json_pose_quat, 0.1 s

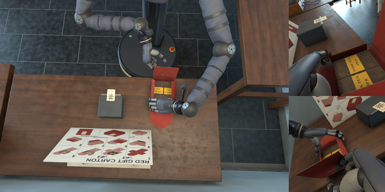R 363 186 106, 4 87 -50, 92 -22 -32, 21, tips 15 22 124, 15 72 125, 6 44 74, -10 40 66, -22 39 60. L 520 250 24, -33 -10 -94, -33 94 2, 96, tips 15 26 115, 21 -120 115, 4 -121 115, -12 -118 115, -28 -114 95. Camera 777 234 1075, -23 -8 -97, -33 94 0
{"right": {"position": [0.363, 0.186, 0.106], "rotation": [0.408, -0.725, -0.473, -0.291], "gripper": 0.021, "thumb": [0.015, 0.022, 0.124], "index": [0.015, 0.072, 0.125], "middle": [0.006, 0.044, 0.074], "ring": [-0.010, 0.040, 0.066], "little": [-0.022, 0.039, 0.060]}, "left": {"position": [0.520, 0.250, 0.024], "rotation": [0.171, 0.167, -0.971, 0.021], "gripper": 0.096, "thumb": [0.015, 0.026, 0.115], "index": [0.021, -0.120, 0.115], "middle": [0.004, -0.121, 0.115], "ring": [-0.012, -0.118, 0.115], "little": [-0.028, -0.114, 0.095]}}

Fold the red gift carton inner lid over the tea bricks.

{"right": {"position": [0.391, 0.192, 0.102], "rotation": [0.378, -0.684, -0.532, -0.326], "index": [0.015, 0.071, 0.125], "little": [-0.020, 0.039, 0.059]}, "left": {"position": [0.520, 0.251, 0.024], "thumb": [0.015, 0.025, 0.115], "index": [0.021, -0.119, 0.115], "middle": [0.004, -0.120, 0.116], "ring": [-0.012, -0.116, 0.116], "little": [-0.028, -0.112, 0.096]}}
